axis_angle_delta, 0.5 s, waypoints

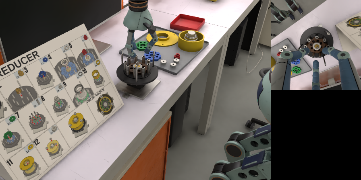R 455 175 154, 0 -1 -100, 87 49 0, 41, tips 0 -29 146, 25 15 147, -24 14 147. Base. Camera -3 918 657, 42 -67 -61, -85 -53 0

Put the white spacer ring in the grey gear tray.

position: 0.1 0.3 -6.0; rotation: 0.67 -0.70 0.26 0.4; gripper: 4.1; thumb: 0.0 0.0 0.0; index: 0.1 0.0 0.1; middle: 0.0 0.0 0.0
base: 0.0 0.0 0.0
